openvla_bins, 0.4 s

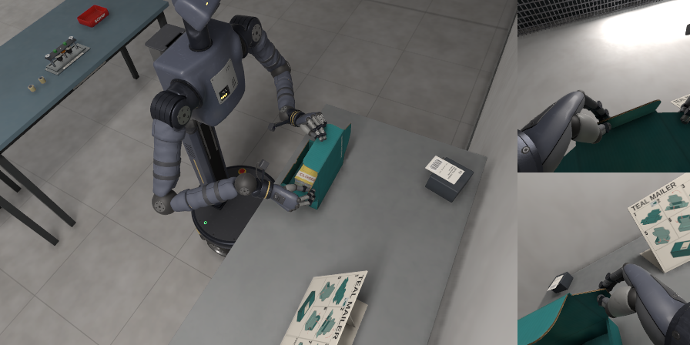R 173 63 1248, 82 -18 55, 51 68 -53, 0, tips 15 43 122, 23 54 124, 8 57 125, -10 43 56, -22 42 51. L 223 -120 1308, 55 77 -32, -12 46 88, 0, tips 16 -42 123, 23 -54 125, 9 -55 124, -10 -43 56, -22 -42 51. Base. Camera 1255, -10 -57 -82

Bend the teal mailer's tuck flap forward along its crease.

128 128 128 128 128 128 0 128 128 128 128 128 128 128 128 128 128 128 128 128 128 128 127 124 121 131 126 131 0 126 140 134 130 120 132 128 121 132 128 128 128 128 128 128 128 128 128
